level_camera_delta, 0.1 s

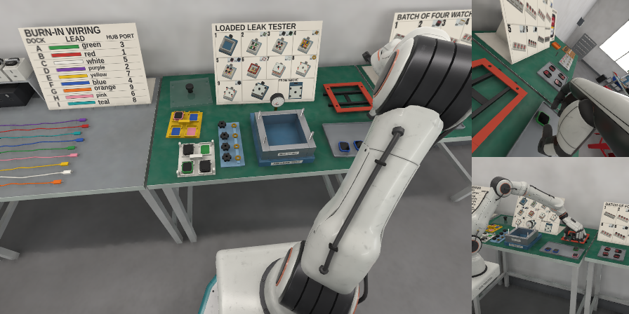R 549 613 624, 0 100 -1, 98 1 18, 25, tips 24 34 154, 23 99 157, 9 62 105, -14 57 94, -31 55 84. Base. Head -6 54. Camera 673, 0 81 59, 100 0 0

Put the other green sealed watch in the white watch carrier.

R512522499501502498501t500500500i500500500m500500500r500500500l501501499 B500500500 E500500
